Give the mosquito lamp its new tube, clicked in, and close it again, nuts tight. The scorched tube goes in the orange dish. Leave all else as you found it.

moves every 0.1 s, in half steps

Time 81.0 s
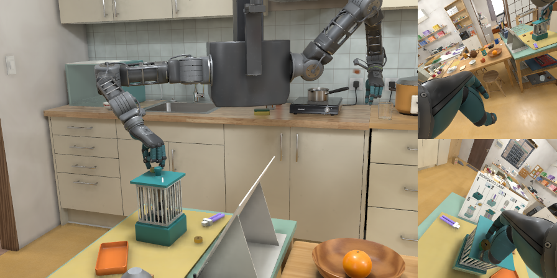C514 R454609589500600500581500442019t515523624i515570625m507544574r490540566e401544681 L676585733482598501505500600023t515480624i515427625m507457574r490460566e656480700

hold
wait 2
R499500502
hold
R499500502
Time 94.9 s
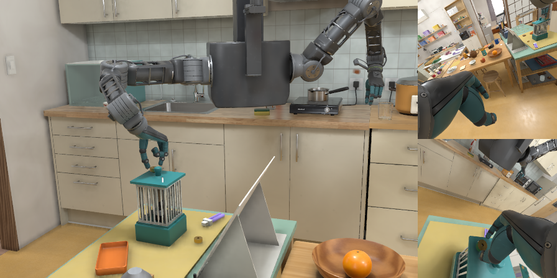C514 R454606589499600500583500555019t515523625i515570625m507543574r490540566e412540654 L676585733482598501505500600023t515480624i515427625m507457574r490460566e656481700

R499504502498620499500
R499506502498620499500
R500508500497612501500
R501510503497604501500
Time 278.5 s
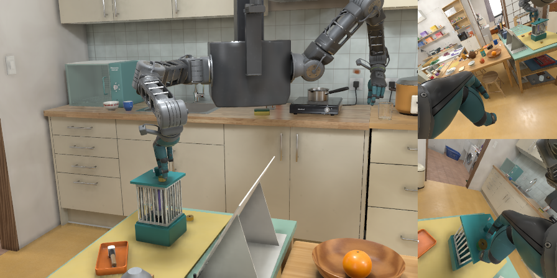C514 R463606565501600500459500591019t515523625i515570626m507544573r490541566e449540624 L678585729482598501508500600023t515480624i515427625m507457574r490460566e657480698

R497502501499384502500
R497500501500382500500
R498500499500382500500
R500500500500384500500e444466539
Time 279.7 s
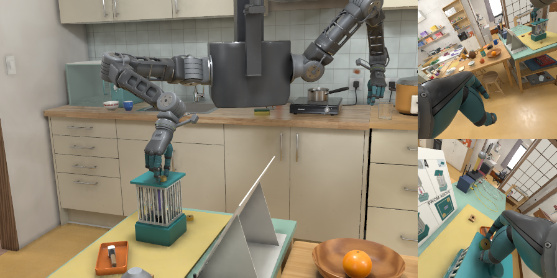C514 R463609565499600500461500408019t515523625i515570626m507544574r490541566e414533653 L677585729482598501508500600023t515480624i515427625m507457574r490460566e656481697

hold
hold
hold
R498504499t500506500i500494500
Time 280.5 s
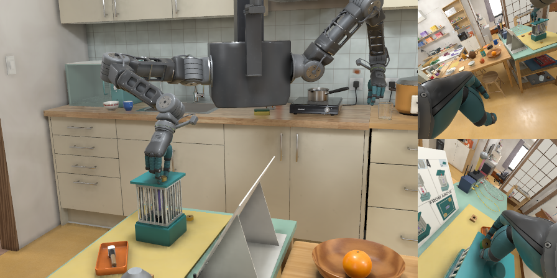C514 R463610565500600500461500408013t515526625i515565626m507544574r490541566e414534653 L678585729482598501508500600023t515480624i515427625m507457574r490460566e656481697

R498500499500506500500t501511497i502490497m500500497r500500498
R500502500500544500500t501514497i502490496r500500497
R500500500500586500500m500500497
R502500501500610500500t500511498i500492498m500500497r500500497e564488427
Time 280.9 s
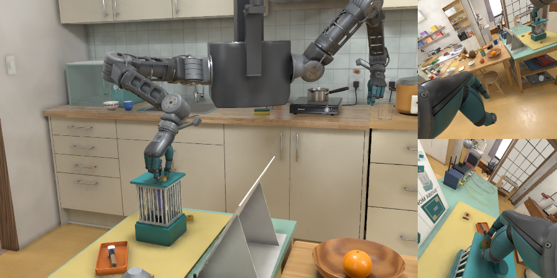C514 R462610565501600500436501423011t514527624i516563625m507544571r490541563e419533647 L677585729482598501508500600023t515480624i515427625m507457574r490460566e656481697

R502500501500616500500t503512497i501491497m500500497r500500497
R502500501501616503500t504513497i501489497m500500497
R502500501502616504500i502487496m500500497r500500497
R503500502502614501500m500500497
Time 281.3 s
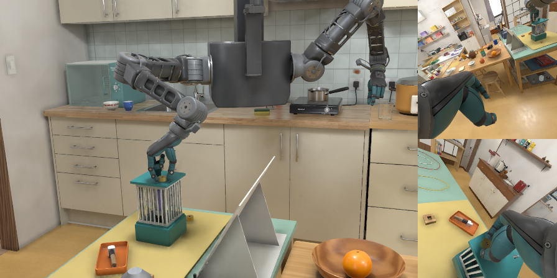C514 R462610565501600500400501494011t514528624i516564625m507544567r490541560e433534633 L677585729482598501508500600023t515480624i515427625m507457574r490460566e656481697

R503500502502614501500m500500497r500501497
R503500502502616501500m500500497e561518464
R504500500502616501500e558514469
R504500500500614500500m500501498r500501499
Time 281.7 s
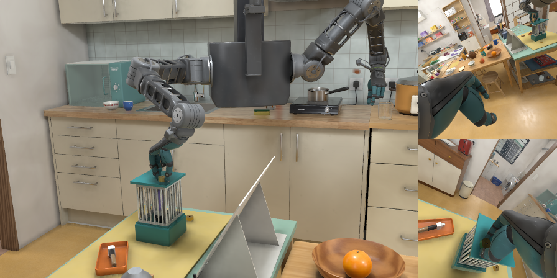C514 R462610565500600500428500569011t515528624i516564625m507544564r490542557e445538625 L677585729482598501508500600023t515480624i515427625m507457574r490460566e656481697

R504500500500614500500
R503500499502614501500
R504500498503614499500
R503500499500614500500
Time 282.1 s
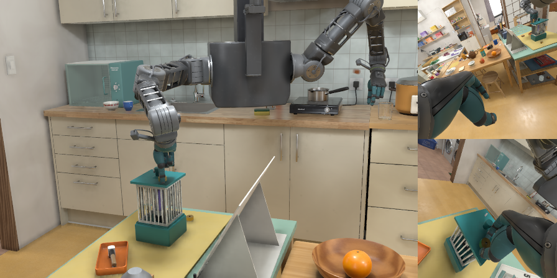C514 R463610565500600500501500600011t516528624i516564625m507545563r490542556e449545623 L677585729482598501508500600023t515480624i515427625m507457574r490460566e656481697

R501500498500614500500t501511497i501489497r500501499e453508521
R500500500500614500500t501509498i501491498
R501500498500614500500t500505499i500495499m500500501r499500500
R500500500501614498500m500499502r500499502
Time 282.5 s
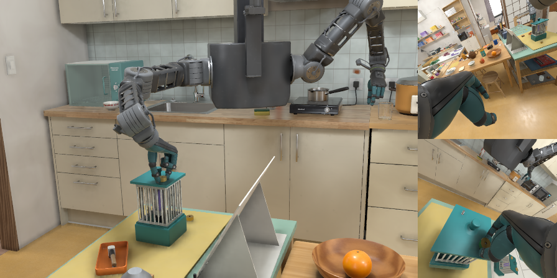C514 R463610565500600500574500568012t516528624i516564625m507545563r490543555e436546630 L677585729482598501508500600023t515480624i515427625m507457574r490460566e656481697

R500500500503614499500
R500500500502614501500t501508498i500494498
R500500500500614500500t502509498i501492498
R499502502498608499500t503511497m500501499r500501499
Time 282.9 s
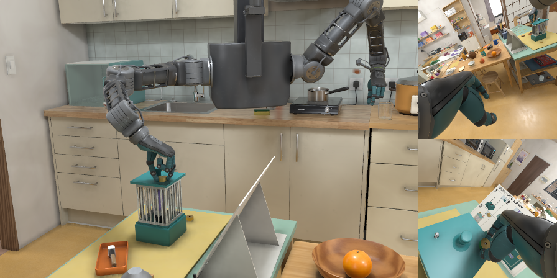C514 R463610565499600501600501493011t515527625i515563625m507544564r490542557e418544646 L677585729482598501508500600023t515480624i515427625m507457574r490460566e656481697

R499500502498602499500t503513496i501490497
R502500501500572500500t503514496i502489496
R502500501498532499500
hold
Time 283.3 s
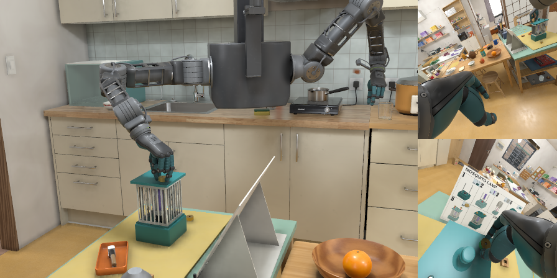C514 R463610565501600500583499445011t514528624i516563625m507545563r490543556e411543657 L677585729482598501508500600023t515480624i515427625m507457574r490460566e656481697

R502500501500500500500t504514497i501489497
hold
hold
R501500503t504512497i502490497
R501498503t502505499i501495499
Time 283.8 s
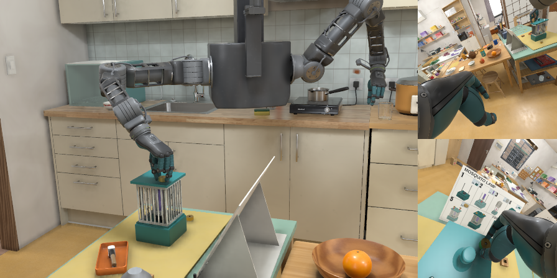C514 R463610565501600500583499444011t514528624i515563625m507545563r490543556e411543657 L677585729482598501508500600023t515480624i515427625m507457574r490460566e656481697

R499492502t500499500i500501500
R499486502501492503500t500497500i500502500
R499484502499458502500t500495500i500504500
R500490500499422502500
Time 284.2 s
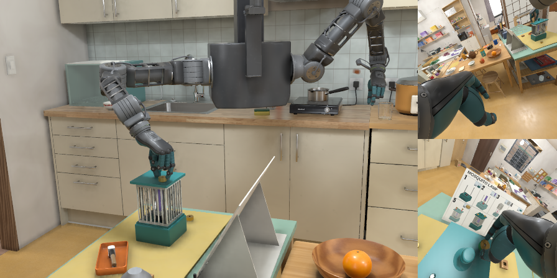C514 R463608565500600500589500454015t514525624i515566625m507545563r490543556e412543656 L677585729482598501508500600023t515480624i515427625m507457574r490460566e656481697

R501494498500396500500i500503500m500499502r500499501
R503496499500384500500i500502500m500499505r500498505
R502500501500376500500t501500500i500502500m500498507r500499505
R502506501500376500500m499499507r500499506
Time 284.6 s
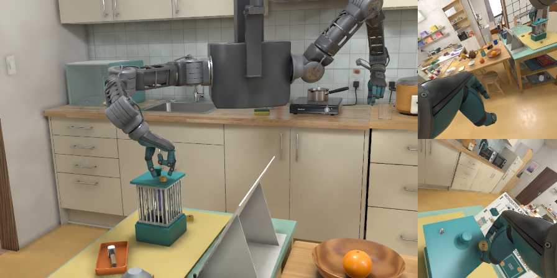C514 R462607565500600499595500530019t514523624i515569625m507544568r490541560e425545640 L677585729482598501508500600023t515480624i515427625m507457574r490460566e656481697

R502512501500376500500m499500506r500499505
R502514501500376500500m500500502
R501512503501406503500m500501502r500499502
R499506502502452504500
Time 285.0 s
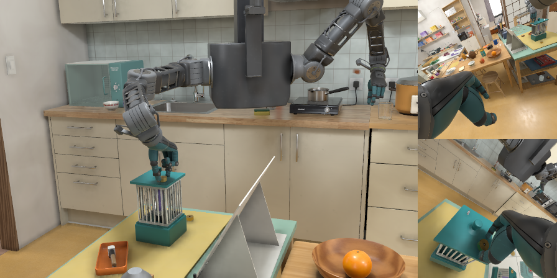C514 R463609565502600500544499590019t515523624i515570626m506543573r490540565e443547626 L678585729482598501508500600023t515480624i515427625m507457574r490460566e656481697

Rr500500501
Rm500500501
hold
hold
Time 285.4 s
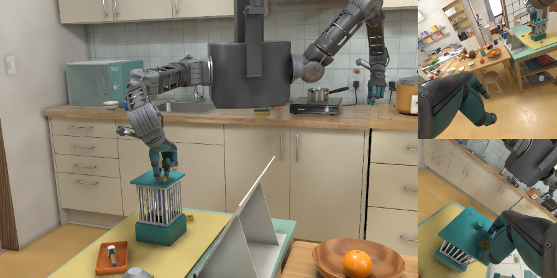C514 R463609565500600501538499592019t515523624i515570626m506544574r490540566e444547626 L677585729482598501508500600023t515480624i515427625m507457574r490460566e656481697

Rt500502500i500499500
R499504497t500505500i500495500
R499506497497500501500t500505500
Rt500505500i500495500
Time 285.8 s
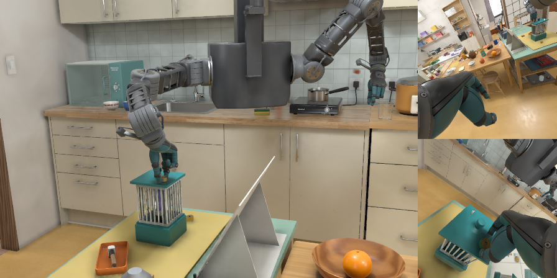C514 R463610565500600499538500592013t515527625i516566626m506544574r490540566e445547626 L678585729482598501508500600023t515480624i515427625m507457574r490460566e656481697

R500502500t500505500i500494500
Rt500501500i500499500
R500502500500508500500t501507498i501492498m500500499r500500499
R500502500500542500500t501515496i502485495m500500497r500500497e475494515
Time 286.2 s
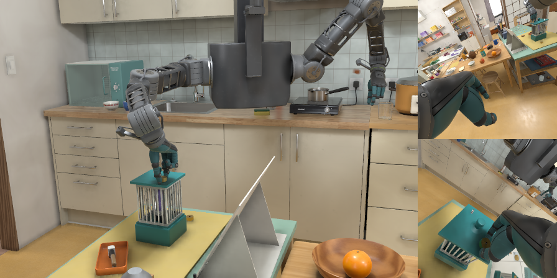C514 R463610565500600499543501590011t515528624i516565626m506544574r490540566e444547626 L678585729482598501508500600023t515480624i515427625m507457574r490460566e656481697

R500500500500578500500t502520493i503480492
R500500500500598500500i503481493m500500497r500500497
R498500499501602498500t503520493i503480493m500500497r500500497
R498498499501604498500m500500497
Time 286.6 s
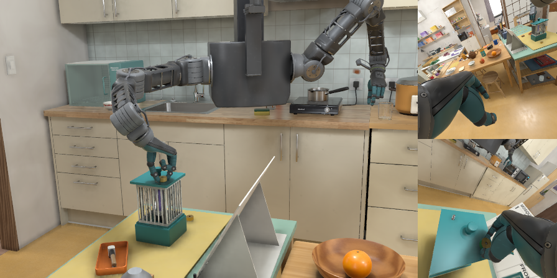C514 R462610565499600500590501543009t514529624i516564625m506544570r490540561e431547634 L677585729482598501508500600023t515480624i515427625m507457574r490460566e656481698

R500498500501604498500t504520494m500500497r500500497
R500498500498604499500
R498498499498604499500m500500497r500501497
R498500499498600499500
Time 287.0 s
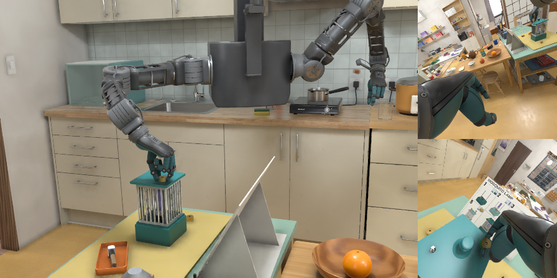C514 R462610565499600500596501471009t514529624i516563625m506544566r490541558e416545650 L677585729482598501508500600023t515480624i515427625m507457574r490460566e656481698

R498500499498592499500t505520494i502481493m500500497r500501498e460478560 Le498500499
R500498500498564499500
R500498500498530499500m500501498r500501498
hold
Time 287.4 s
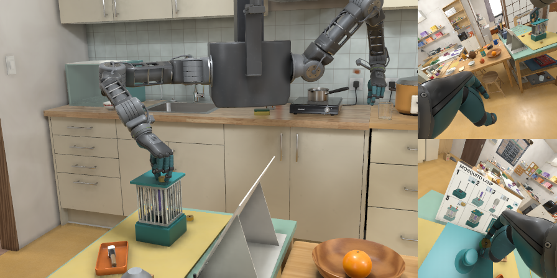C514 R462610565500600500578500438010t514529624i515563625m507544564r490542556e410542658 L677585729482598501508500600023t515480624i515427625m507457574r490460566e656481697

hold
R500500500500514500500
R500500500500528500500
R500498500500524500500
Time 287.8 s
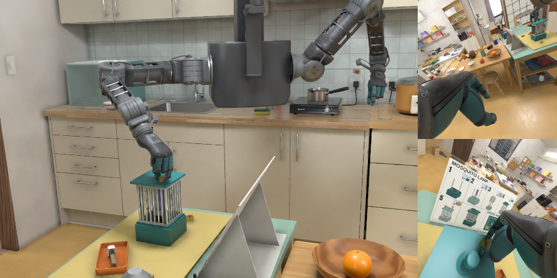C514 R462610565500600500571500429010t514529624i515563625m507545563r490542556e409542660 L677585729482598501508500600023t515480624i515427625m507457574r490460566e656481697

hold
hold
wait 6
R501496498t502511497i501490497
R503494499t500501500i500499500
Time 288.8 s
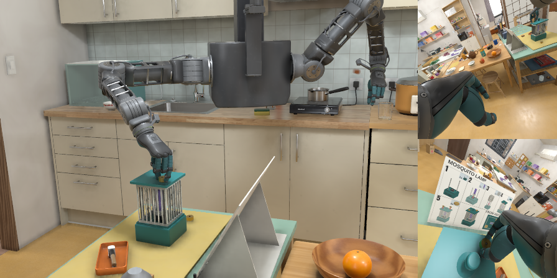C514 R463610565500600500569500428011t514529624i515564625m507545563r490542556e409542660 L677585729482598501508500600023t515480624i515427625m507457574r490460566e656481697

R503488499t500498500i500502500
R501482498500496500500t501496500i500504500
R500484500500470500500t501496500i500505500
R500490500500442500500m500500501r500500501
